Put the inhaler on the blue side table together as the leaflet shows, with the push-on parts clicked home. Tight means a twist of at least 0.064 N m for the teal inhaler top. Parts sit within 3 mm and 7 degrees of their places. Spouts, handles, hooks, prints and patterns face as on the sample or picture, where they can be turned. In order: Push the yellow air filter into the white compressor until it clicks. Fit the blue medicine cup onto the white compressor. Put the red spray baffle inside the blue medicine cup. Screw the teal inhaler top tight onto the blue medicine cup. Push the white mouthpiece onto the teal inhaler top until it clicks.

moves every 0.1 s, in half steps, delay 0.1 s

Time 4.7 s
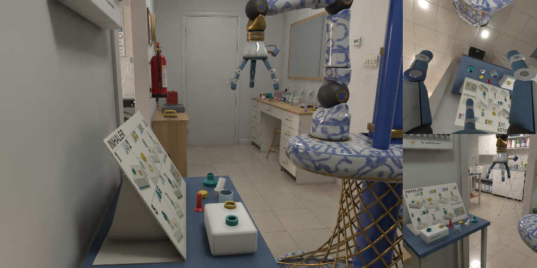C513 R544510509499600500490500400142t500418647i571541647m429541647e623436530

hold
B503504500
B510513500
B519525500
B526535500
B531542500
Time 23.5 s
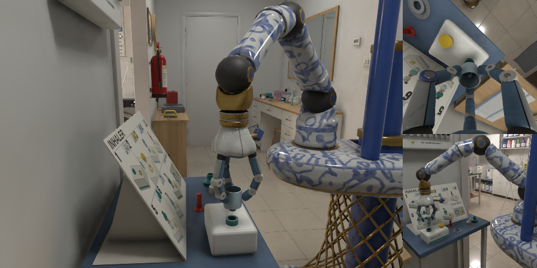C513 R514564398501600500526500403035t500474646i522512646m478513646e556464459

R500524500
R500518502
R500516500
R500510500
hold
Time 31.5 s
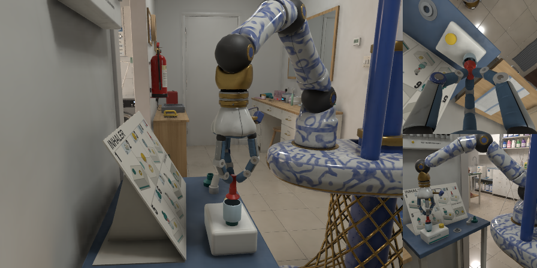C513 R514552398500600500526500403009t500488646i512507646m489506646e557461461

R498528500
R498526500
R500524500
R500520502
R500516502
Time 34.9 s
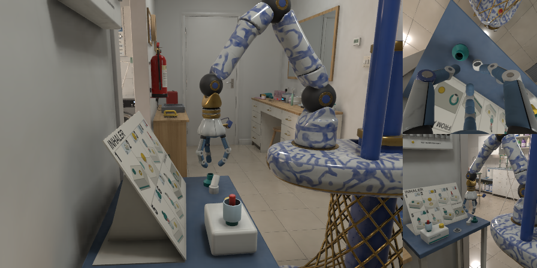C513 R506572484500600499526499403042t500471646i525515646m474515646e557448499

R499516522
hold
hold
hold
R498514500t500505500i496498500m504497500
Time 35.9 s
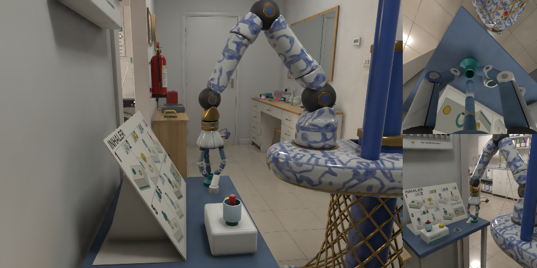C513 R505584490501600500526500403024t500480646i518510646m482510646e549453500

R500510500t500503499i497498499m503498499
Rt500504499i495497498m505497498
R500500500t500507497i491495495m509495495
hold
Ri491495496m509495496
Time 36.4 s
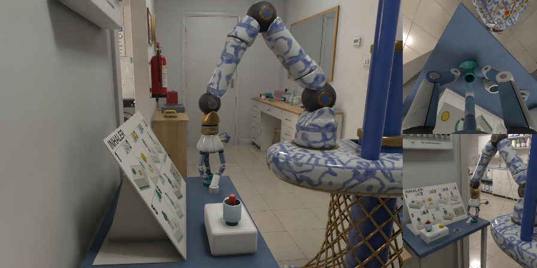C513 R505587490500600500526500403019t500482645i515509645m485509645e548455500

hold
R498496500i492496497m508496497
R486480496500496500500t500505498i493497497m507496497
R473460487500488500500m506496497
R465442459500474500500t500504498i494497497
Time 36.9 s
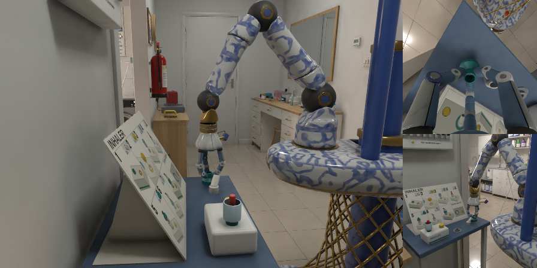C513 R502582488500600500530500405019t500482645i515509645m485509645e549454500

R462430433500462500500t500504499m506497498
R473430408500450500500m505497498
R487436394500440500500i495498498e514492467
R500444387500434500500t500504498
R508450382498430500500
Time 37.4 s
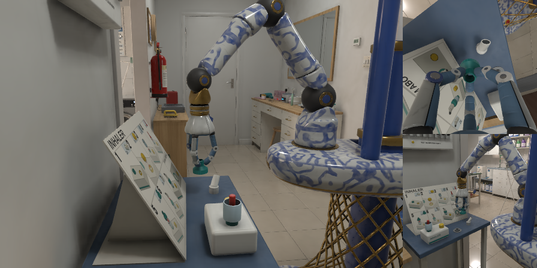C513 R497566466500600501567500426019t500482646i515509645m484509646e553451496

R512456383498428500500
R518460381498428500500
R522466382498428500500t500503499
R525468380498428500500m506498498
R529472381500432500500
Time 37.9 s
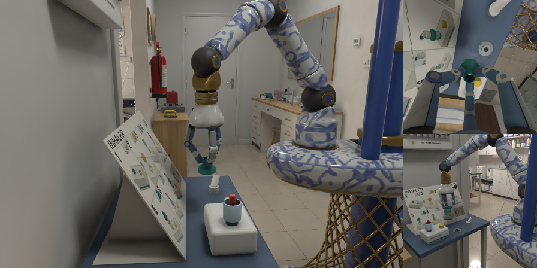C513 R502554433500600500599500486019t500482646i515509645m485509646e552453487

R533476381500438500500
R536482384498446500500
R537492394498456500500
R532504421498470500500
R524514449498484500500
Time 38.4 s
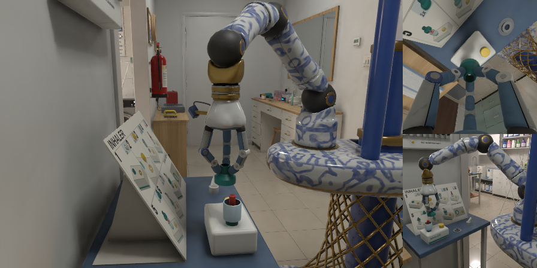C513 R511550402501600501593499537019t500482646i515509645m485509646e548462472

R513510477498492502500
R505502495
hold
hold
R500512500498502500500t500505498i494497497m507496496
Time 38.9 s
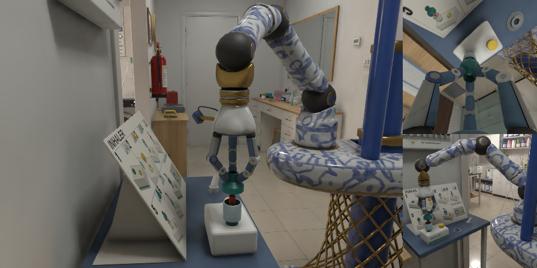C513 R514552398500600500591500542019t500482646i515509645m485509646e548464468

R500524500t500506497i492496496m509495495
R500528500498500498500t500507497
R500526500i491496496
R500522500
R500516500
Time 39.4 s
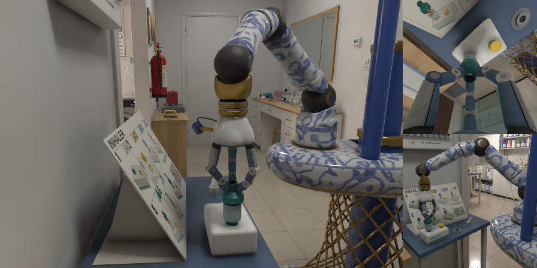C513 R514558398501600499591499542018t500483646i515509645m485509645e547466467

R500512500
R500512500500504500500
R500508500500526500500
R500504500500554500500
R500504500500584500500
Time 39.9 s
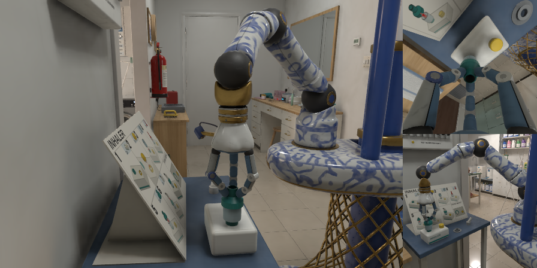C513 R514561398501600499596500529018t500483645i515509645m486509645e546467466

R500504500500604500500
R500506500502612500500
R500506500502614500500e529494475
R498504500500614500500
R498504500500616498500
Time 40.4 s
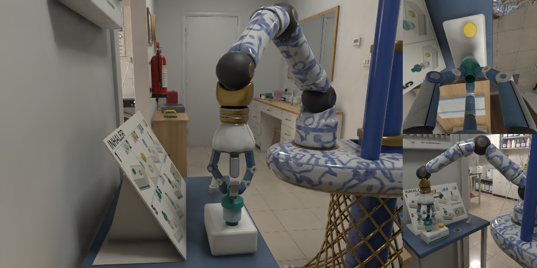C513 R514561398499600499577500436018t500483645i515508645m486509645e552464462

R498506500500616498500
R500506500502614500500m507494496
R500504502502614500500
R498506502500614500500
R500506502500614500500
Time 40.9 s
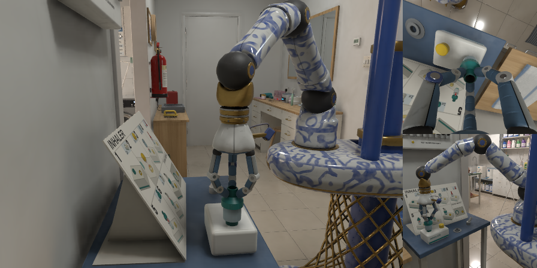C513 R514561398499600500480500402018t500483645i515509645m486509645e559463457

R500506502502616498500
R500506500502616498500
R500506502500614500500
R500506502500614500500e523504477
R500506502502614498500
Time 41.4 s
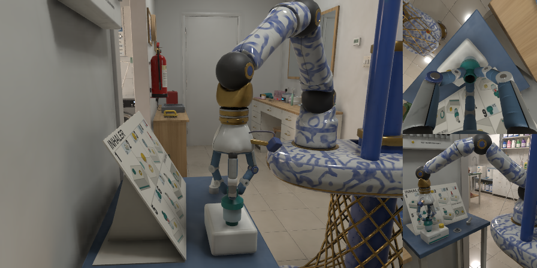C513 R514561398500600500404500472018t500483645i515509645m485509645e564464453

R500506502502614498500
R500506502502614500500i490497496
R502506502502616500500
R502506502502616500500
R500506502502614498500
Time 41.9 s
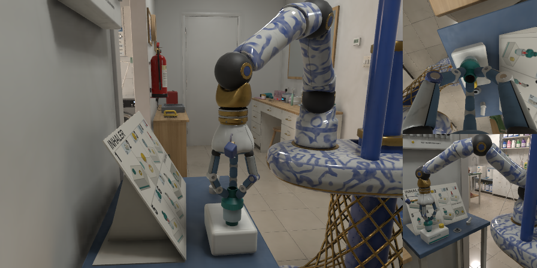C513 R514561398500600500430500571018t500483645i515509645m485509645e569465447

R502506500502614498500
R502506500502614500500
R502506500502612500500e523514477
R500506500500594498500
R500506500500570498500
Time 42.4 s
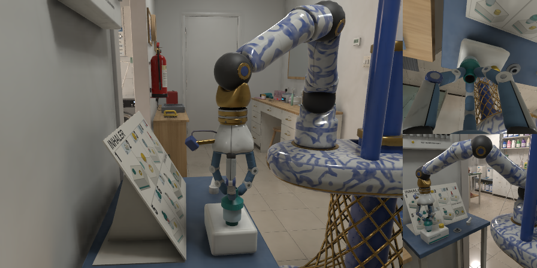C513 R514561398501600500526500596018t500483645i515509645m485508645e575468442

R502506500502540500500
R502506500
hold
hold
R502504500500496498500t500503499i496498499m504497499
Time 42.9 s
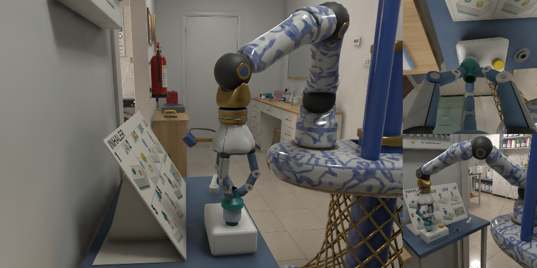C513 R514561398501600500549500587018t500483645i515509645m485508645e576469441

R502500500500488498500t500501500i499500500m501500500
R502500500500468500500t500499500i501500500m499501500
R502502500498444500500t500498500i501501500
R500502502498416500500t500498500i502501500m498501500
R500500502500394500500m498501500
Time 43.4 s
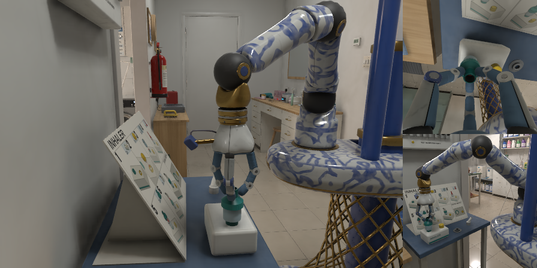C513 R514561398501600500519500598022t500480646i516511646m484509645e575468442

R500498500500386500500m499501500
R500498500498386500500
R500500502498386500500
R500500502498388500500t500498500i501500500m499501500e486492514
R498498500498386500500i502501500
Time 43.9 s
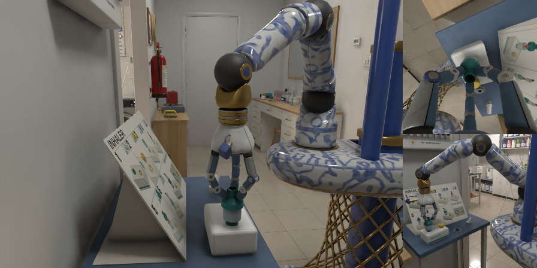C513 R514561398501600501422500563024t500480646i518511646m482510645e569466447

R500498500498386500500t500498500m498501500
R498500502498386500500t500498500i502501501m498501501
R498500500500386500500
R500500500500386500500
R500498500498386500500
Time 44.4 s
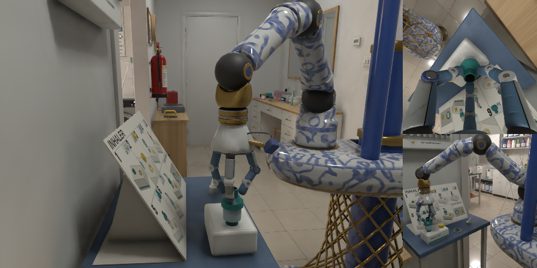C513 R513561398500600501408500460030t500477646i520512646m480512646e564464451

R500498500498386500500
R500500500498386500500m499500500
R500500500498386500500
R498498500500386502500
R500498498500386502500
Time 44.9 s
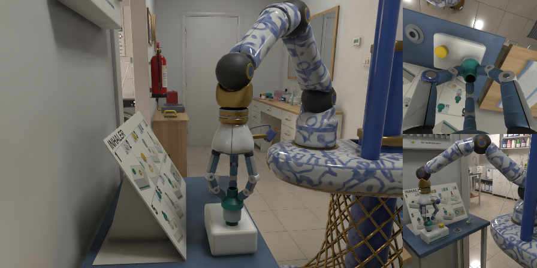C513 R513561398499600500493500400031t500476646i520512646m479512646e558463457

R502500498500386500500e482504514
R500500500500386500500
R500500500498386500500
R500500500498386500500
R502500502500386500500
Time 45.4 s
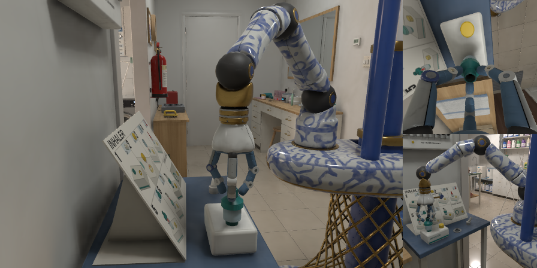C513 R514561397499600499585500448031t500476646i520512646m479512646e553464462

R502498502500386500500
R500498500500390500500
R500500500500408500500
R500500500500432500500
R500500500498462500500
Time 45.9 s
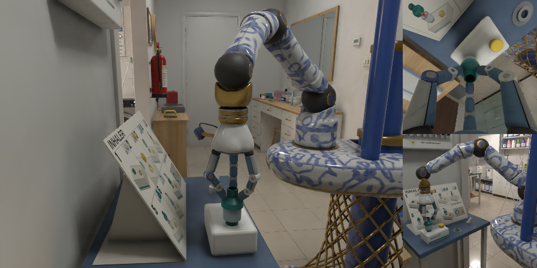C513 R514561397501600499591500541031t500476646i520512646m479512646e546467466

hold
R500500500500498500500
hold
Rt500501500i498499500m502499500
Rt500504500i496497500m504498500
hold
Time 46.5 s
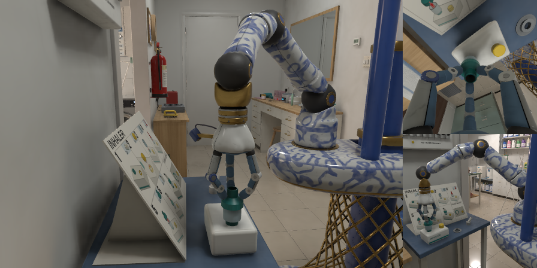C513 R514561397501600499586500551031t500476646i520512646m479512646e545468467

Rt500504500i496497500m504498500
Rt500504500i496498500m504498500
Ri499500500
Rt500504500i500500499m500501500
Rt500501499i495497497m504498498
Rt500505498i489493495m509495496
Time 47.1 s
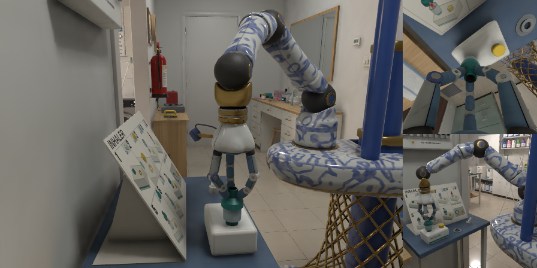C513 R514561397501600499586500551020t500483646i516509646m484509646e545468467

Rt500509495i484491492m514492492
R502498500500504500500m513492493
R500500500500526500500
R500502500500550500500i486493493
R500502500500576500500
R500502500500596500500e524488481
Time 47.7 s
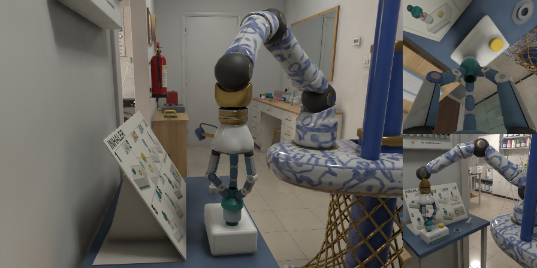C513 R514561398500600499597500526018t500483646i515508646m485508646e546467466

R500502500500604500500
R500502500500604500500
R500502500502604498500
R498502500502604498500
R498502500500606500500
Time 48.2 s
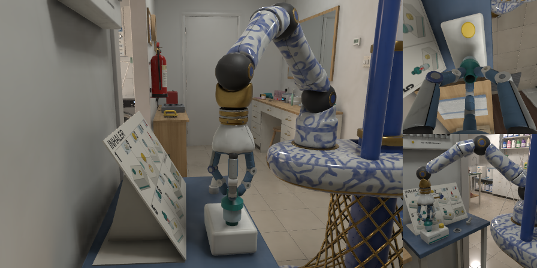C513 R514561398500600499575500434018t500483645i515508646m485508646e553464462

R500502500500606500500
R500504500502604500500
R498504500502604500500
R498502502500606500500
R498502502500606500500
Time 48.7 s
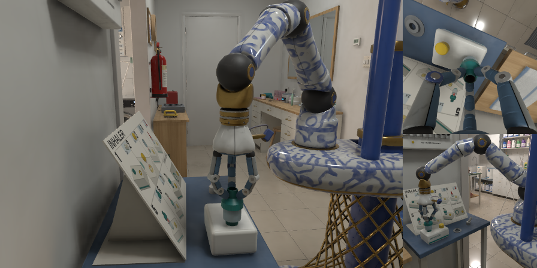C513 R514561398499600500484500401018t500483645i515508646m485508646e558464457

R500504502502604498500
R500504502502604498500
R500504502502606500500e523504479
R500504502502606500500
R500504502500604500500
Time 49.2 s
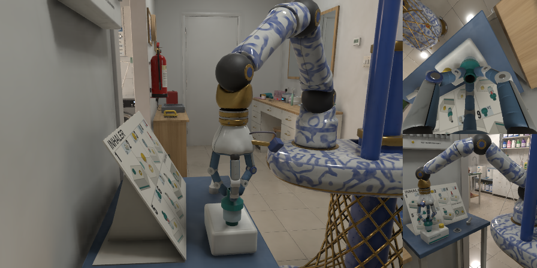C513 R514561398499600501408500461018t500483646i515508646m486508646e563464452

R500504502500604500500
R500504502502606498500
R500504500502602498500i484496493m510492494
R500504500502586500500
R500504500502564500500t500510495i483499493m508489494
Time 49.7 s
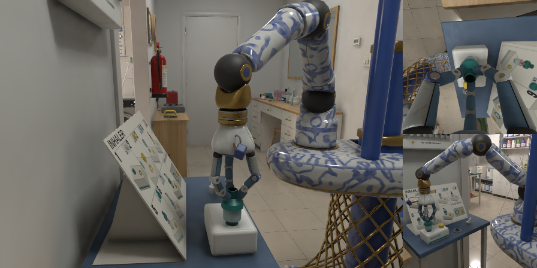C513 R514561398501600500415500553018t500483646i517504646m487511645e568465448

R502504502500536500500i483502494m508487494
Ri483504495m508485494
hold
Ri481506494m507483494
Rt500507497i487501495m508491495
Rt500502499i495501499m502496499
R500498504t500499500i501500500m500501500
R499478506502492498500t500499500i501501500m499501500
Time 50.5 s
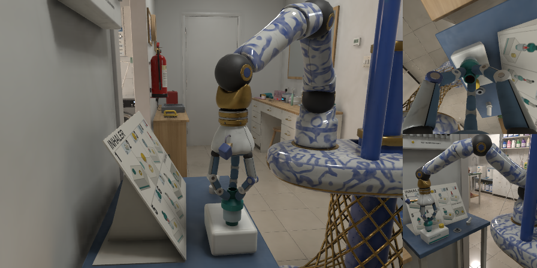C513 R514561398500600500430500571019t500483645i517503646m487512646e570465447

R499456512500482498500t500499500i501502500m498501500
R499442540500458500500t500498500i501502500m498502500
R498444570500434500500t500494500i505505500m494503500e512450554
R495464588498418500500t500488500i509510500m488504500
R492486596498408500500t500488501i509511501m487504501
